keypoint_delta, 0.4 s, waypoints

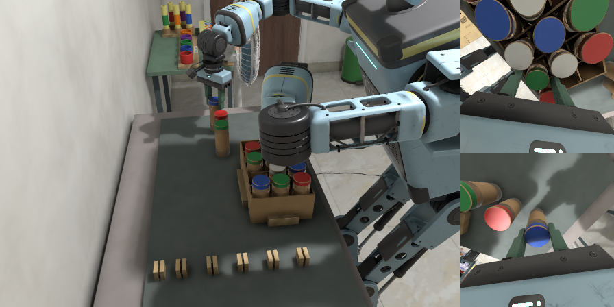R -70 625 1175, -1 100 0, -77 -1 64, 43. L 146 625 918, 0 100 0, -77 0 64, 58. Base. Camera 752, -2 58 81, 100 3 0

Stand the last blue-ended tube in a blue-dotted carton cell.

R502408497497499503504499496 L497429459
